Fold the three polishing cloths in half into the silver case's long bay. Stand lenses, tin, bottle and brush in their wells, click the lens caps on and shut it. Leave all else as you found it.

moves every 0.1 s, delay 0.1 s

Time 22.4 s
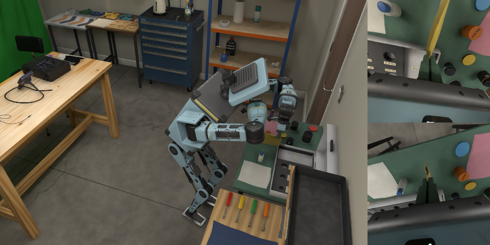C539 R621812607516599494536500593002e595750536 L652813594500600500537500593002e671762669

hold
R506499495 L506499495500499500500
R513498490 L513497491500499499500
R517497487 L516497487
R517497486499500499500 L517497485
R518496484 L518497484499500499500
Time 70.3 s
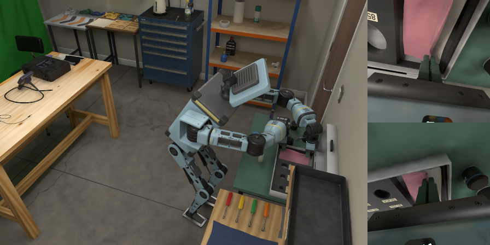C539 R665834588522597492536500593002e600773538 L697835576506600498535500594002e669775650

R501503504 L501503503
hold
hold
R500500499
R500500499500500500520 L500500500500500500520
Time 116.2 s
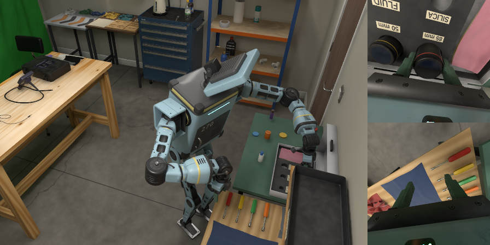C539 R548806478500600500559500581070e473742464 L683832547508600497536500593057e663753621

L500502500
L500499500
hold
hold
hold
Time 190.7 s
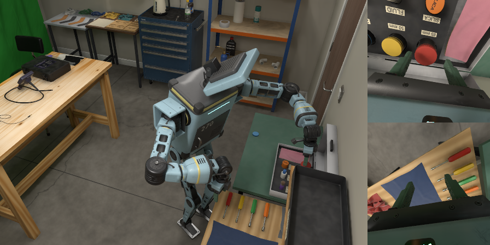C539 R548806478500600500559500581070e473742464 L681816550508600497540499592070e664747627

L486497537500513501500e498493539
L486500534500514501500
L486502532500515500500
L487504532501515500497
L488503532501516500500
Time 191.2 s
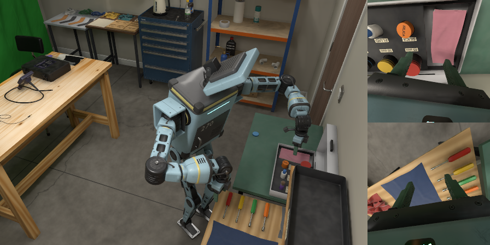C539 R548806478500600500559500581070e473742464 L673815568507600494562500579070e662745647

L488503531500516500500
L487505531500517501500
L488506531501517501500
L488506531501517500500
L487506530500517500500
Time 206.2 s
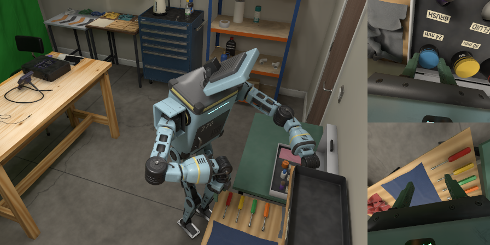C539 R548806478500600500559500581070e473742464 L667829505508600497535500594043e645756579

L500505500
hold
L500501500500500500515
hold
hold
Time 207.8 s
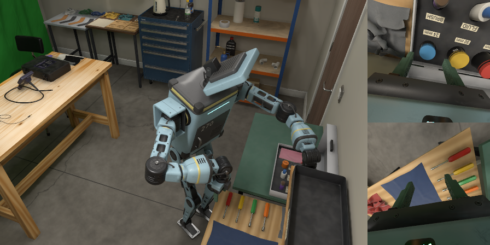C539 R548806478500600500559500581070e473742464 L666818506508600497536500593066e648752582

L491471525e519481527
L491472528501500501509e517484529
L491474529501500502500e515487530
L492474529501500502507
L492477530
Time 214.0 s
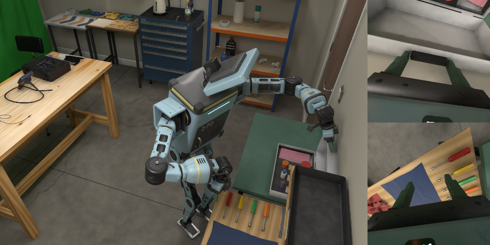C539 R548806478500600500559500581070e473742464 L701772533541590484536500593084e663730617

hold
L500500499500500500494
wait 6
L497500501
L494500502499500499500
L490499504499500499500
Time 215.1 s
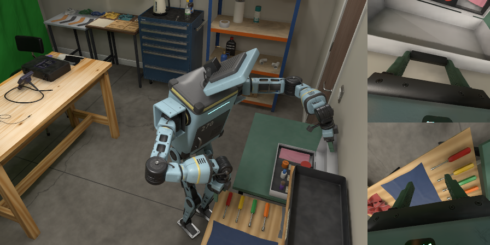C539 R548806478500600500559500581070e473742464 L700772534542589484536500593080e663730617

L486499505499500499500
L483500506499500499500
L482500507499501498500
L480501507499501498500
L479501508499501498500e501498512
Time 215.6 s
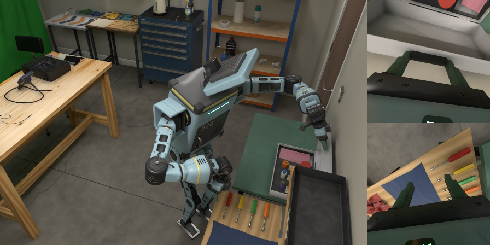C539 R548806478500600500559500581070e473742464 L692772537546587483535500594080e663731622

L478502508498501498500e500497512
L478503509498501497500e500500511
L477504509498501497500
L477505509498501498500
L478506508499501498500
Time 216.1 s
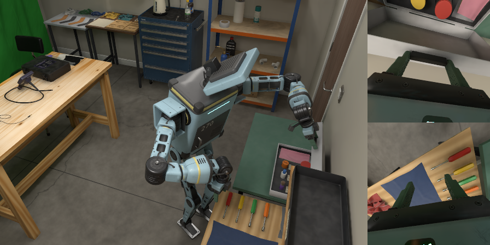C539 R548806478500600500559500581070e473742464 L679774541552583481535500594080e664731628

L480506508498501498500
L481506507499501498500
L485506506499501498500
L490503504
hold
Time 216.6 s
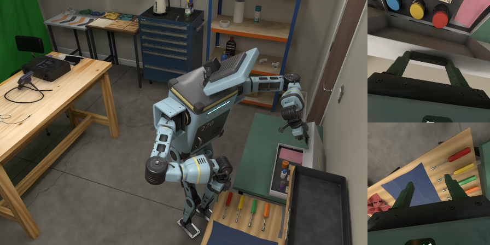C539 R548806478500600500559500581070e473742464 L671778544556580479535500594080e664733629

hold
hold
L494502502499501500500
L489505504499501499500
L484508505499501498500
L482510506498501498500
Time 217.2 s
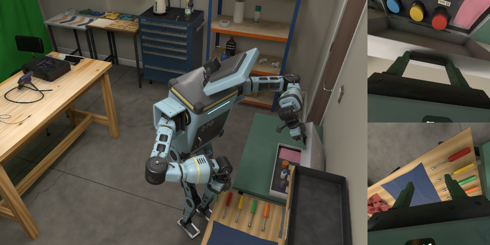C539 R548806478500600500559500581070e473741464 L669779545557579479535500594080e664733629

L481512507498501497500e500503498
L481513507498501497500
L480515507498501497500
L481517507498501497500
L481518507498501497500
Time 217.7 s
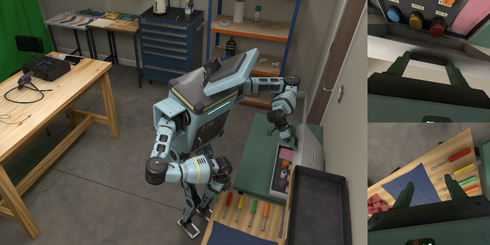C539 R548806478500600500559500581070e473742464 L659785549562575477535500594080e664736628

L481519506498501497500
L482520506498501497500
L483521505498501497500e499512489
L485522505498501497500e498512489
L486522504498501497500
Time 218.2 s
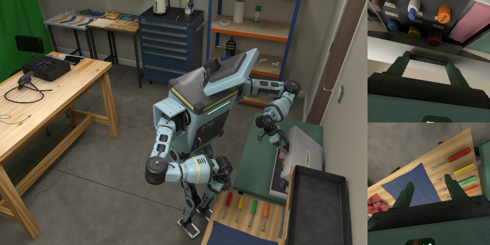C539 R548806479500600500559500581070e473742464 L650796552567569475535500594080e664743622

L487522504498501497500
L488522503498501497500
L490521502498501497500
L492520502499501498500
L493519501499501498500e496511493
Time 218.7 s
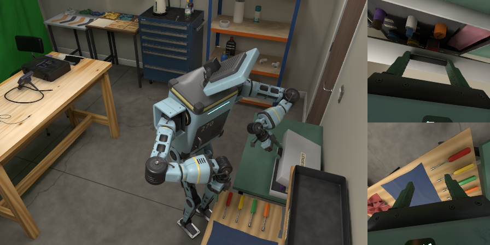C539 R548806479500600500559500581070e473742464 L643807555572564473535500594080e662752616

L495517501499501498500e496509493
L496514500499501499500
L496513500499501499500
L498506499
hold
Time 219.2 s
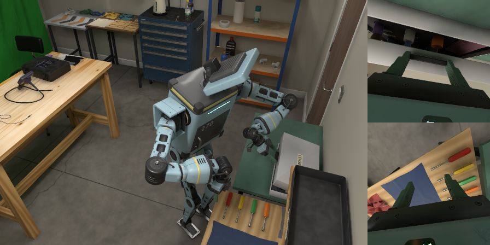C539 R548806479500600500559500581070e473742464 L640816556575560472535500594080e660758612

hold
L500500498
L500502499
L499504499
L499505499
L499505499
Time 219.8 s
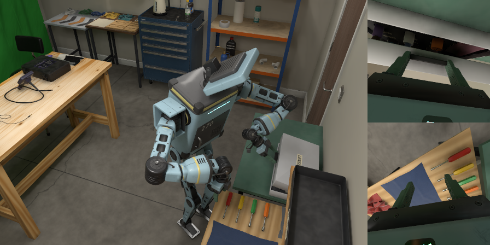C539 R548806479500600500559500581070e473742464 L640818556575560472535500594080e660760612

L499505499
L499506499
L499506499
L499506499
L500505499
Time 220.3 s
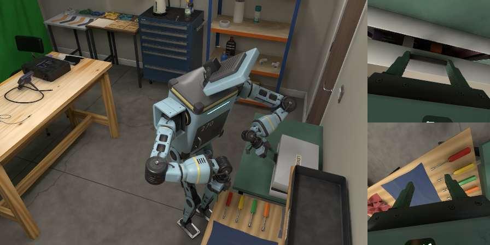C539 R548806479500600500559500581070e473742464 L639821556575560472535500594080e659762611

L500505499
L500506499
L500507499
L500506499e500500499
L500505499e500499498
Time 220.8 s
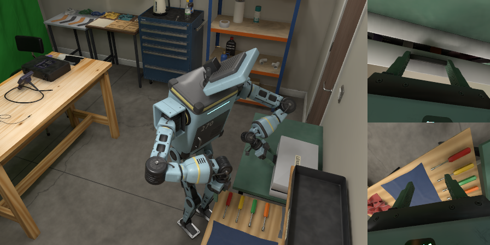C539 R548806479500600500559500581070e473742464 L639824557575560472535500594080e658764611

L500505499
L500505499
L500505499
L500505499
L500505499
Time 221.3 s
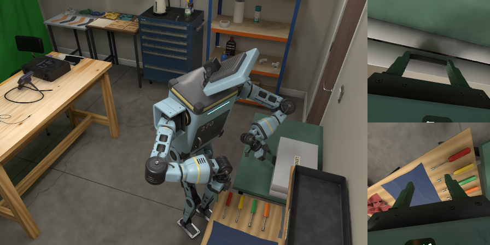C539 R548806479500600500559500581070e473742464 L639827557575560472535500594080e658765610

L500505499
L500505499
L500500500500500500500
L500500499500500501500
hold
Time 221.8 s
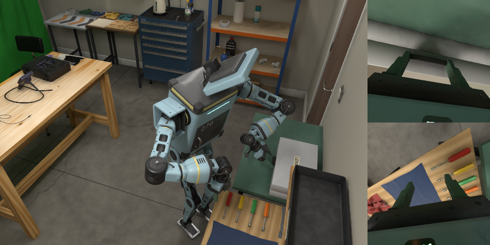C539 R548806479500600500559500581070e473742464 L638828557575559472535500594080e657766610

hold
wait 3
L500501499500501501500
L500503499
L500504499
L500505499
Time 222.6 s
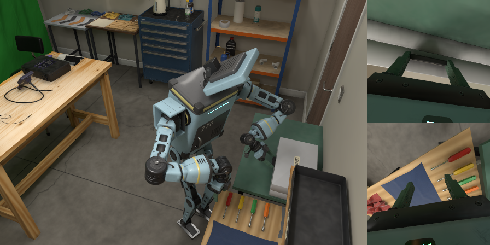C539 R548806479500600500559500581070e473742464 L638828557575559472535500594080e657766611

L500506499
L500508499
L500509499
L501500499500500500500
L501499499500500502500
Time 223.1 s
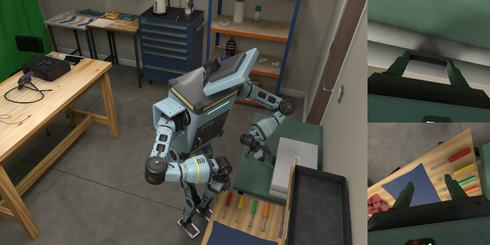C539 R548806479500600500559500581070e473742464 L638828557576558472535500594080e657766610

hold
hold
hold
hold
L500499499500501500524
R500501500 L500499499500501501500
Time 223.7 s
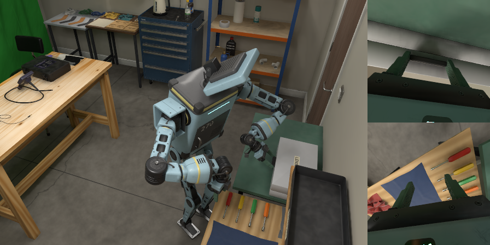C539 R548806479500600500559500581070e473742464 L638828557575560472535500594080e657766611

hold
hold
hold
hold
hold
L496495502501500504500
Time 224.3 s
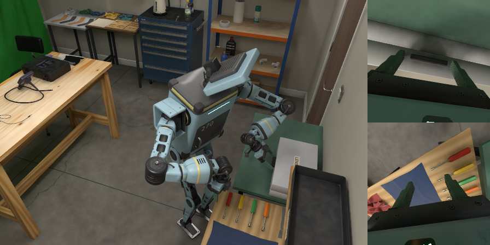C539 R548806479500600500559500581070e473742464 L638828556574560471536500593104e658766611

L491490504503500508503
L491486504504500511500
L494484503505500513500
L497482502506500514500e508478514
L498482502506500515500e508477515
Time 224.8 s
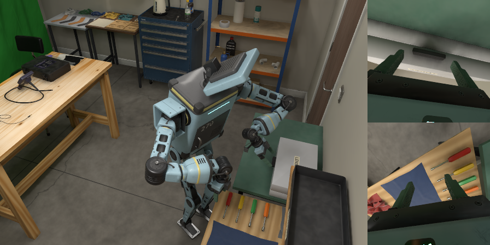C539 R548806479500600500559500581070e473742464 L635822558564572475536501593107e660761615

L498480502506500516500e507477517
L499479502507500517503
L500476502507500517500
L500476503507500517500
L502474504506500516500
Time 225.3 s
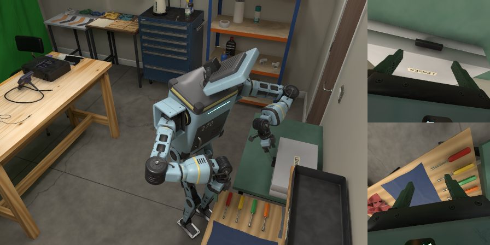C539 R548806479500600500559500581070e473742464 L635811559540590484536500593110e663749624

L504472506506501516500
L506472507506500515500
L508472506506500514500
L508475506505500512500
L507478506504500511500
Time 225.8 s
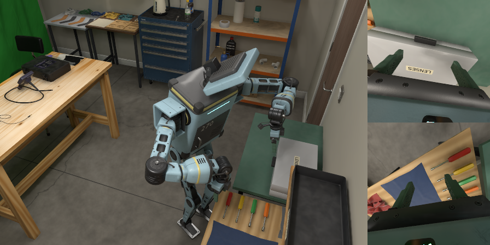C539 R548806479500600500559500581070e473742464 L637796562513599495536500593110e664741634

L505486504503500507500e500492505
hold
hold
hold
hold
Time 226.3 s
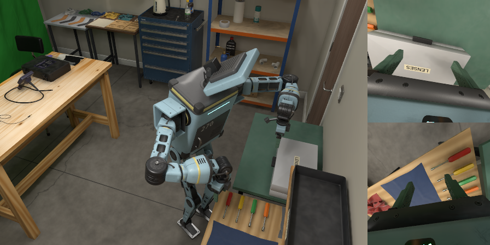C539 R548806479500600500559500581070e473742464 L639790563502600499536501593110e664738637

hold
hold
hold
hold
hold
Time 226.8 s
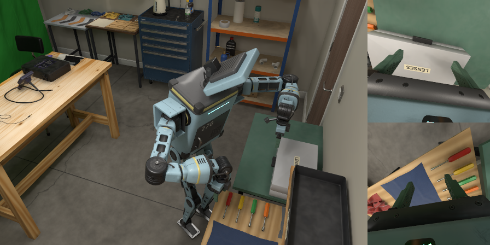C539 R548806479500600500559500581070e473742464 L639790563503600499536500593110e664738636

hold
hold
hold
hold
hold
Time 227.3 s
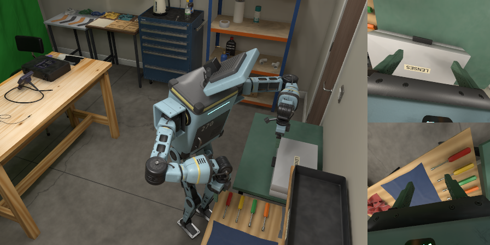C539 R548806479500600500559500581070e473742464 L639790563503600499536500593110e664738636

done
